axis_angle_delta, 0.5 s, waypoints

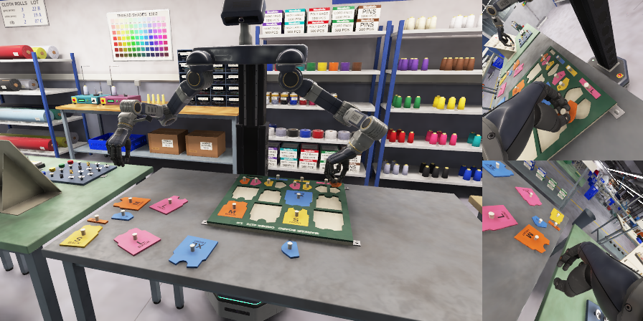R 431 -418 121, 0 -1 -100, 100 0 0, 22, tips 15 28 124, 23 65 125, 6 66 125, -10 40 66, -22 39 60. L 295 426 72, 4 4 -100, 14 99 4, 3, tips 15 -36 124, 24 -54 125, 6 -56 125, -10 -42 59, -22 -41 53. Base. Camera 1390 342 513, -91 -25 -33, -26 97 -1

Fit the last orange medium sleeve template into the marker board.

right position: 0.0 0.0 0.0; gripper: 2.2; thumb: 0.0 0.1 0.0; index: 0.0 0.0 0.0; middle: 0.0 0.1 0.0; ring: -0.1 0.0 0.0; little: 0.0 0.0 0.0
left position: -2.1 0.2 -1.4; rotation: 0.00 0.08 -1.00 4.7; gripper: 0.0; thumb: 0.0 -0.5 -0.2; index: -0.1 0.3 -0.1; middle: 0.0 0.4 -0.2; ring: 0.0 0.0 -0.1; little: 0.1 0.1 0.0
base: 0.0 0.0 0.0
